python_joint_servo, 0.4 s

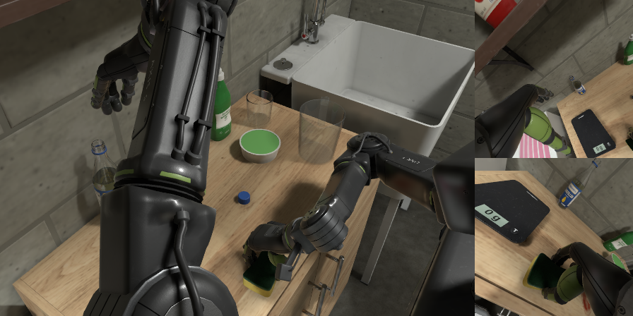R joints 64 33 -80 135 -147 105 -91, 375 -77 823, 1 -1 -100, 100 -1 1, 41, tips 15 13 124, 24 69 126, 6 69 126, -10 41 65, -22 39 59. L joints 138 18 -89 69 98 -98 52, 483 64 1263, 0 0 -100, -100 0 0, 96, tips 15 12 123, 21 -106 124, 4 -106 125, -13 -107 122, -28 -104 102. Torso joints 325. Camera 126 379 1598, 43 -61 -67, -82 -57 0
right.servo_j([1.123, 0.584, -1.402, 2.361, -2.567, 1.825, -1.583])
right.gripper.move(0.041)
right.move_thumb(0.015, 0.013, 0.124)
right.move_index(0.024, 0.069, 0.126)
right.move_middle(0.006, 0.069, 0.126)
right.move_ring(-0.010, 0.041, 0.065)
right.move_little(-0.022, 0.039, 0.059)
left.servo_j([2.401, 0.306, -1.552, 1.207, 1.711, -1.703, 0.911])
left.gripper.move(0.096)
left.move_thumb(0.015, 0.012, 0.123)
left.move_index(0.021, -0.106, 0.124)
left.move_middle(0.004, -0.106, 0.125)
left.move_ring(-0.013, -0.107, 0.122)
left.move_little(-0.028, -0.104, 0.102)
torso.move(0.325)

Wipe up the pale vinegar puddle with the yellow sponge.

right.servo_j([1.151, 0.626, -1.379, 2.239, -2.532, 1.701, -1.681])
right.gripper.move(0.027)
right.move_thumb(0.015, 0.021, 0.124)
right.move_index(0.023, 0.065, 0.126)
right.move_middle(0.006, 0.065, 0.125)
right.move_little(-0.021, 0.040, 0.058)
left.servo_j([2.400, 0.304, -1.552, 1.204, 1.710, -1.702, 0.908])
